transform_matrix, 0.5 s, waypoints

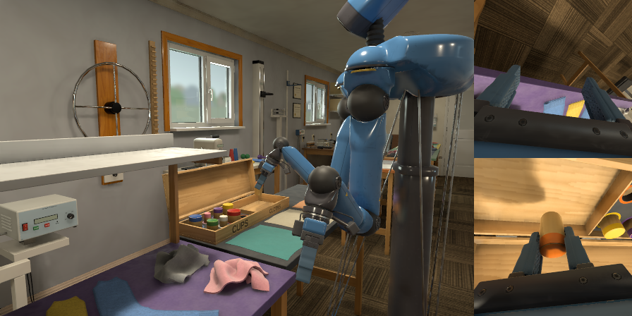R 485 -234 134, 46 -2 -89, 2 100 -1, 35. L 252 539 94, 20 37 -91, -4 93 37, 94. Base. Camera 236 1239 441, 23 -97 -12, -97 -23 -1
right matrix: -0.886 0.022 0.463 0.485 0.016 1.000 -0.017 -0.234 -0.463 -0.008 -0.886 0.134; gripper: 0.035
left matrix: -0.980 -0.037 0.198 0.252 0.040 0.927 0.373 0.539 -0.197 0.373 -0.907 0.094; gripper: 0.094
base: 0.000 0.000 0.000

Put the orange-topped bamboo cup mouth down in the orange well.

right matrix: -0.861 -0.394 0.321 0.523 -0.369 0.919 0.137 -0.072 -0.349 0.000 -0.937 0.111; gripper: 0.027
left matrix: -0.979 -0.037 0.198 0.252 0.040 0.927 0.372 0.539 -0.197 0.373 -0.907 0.094
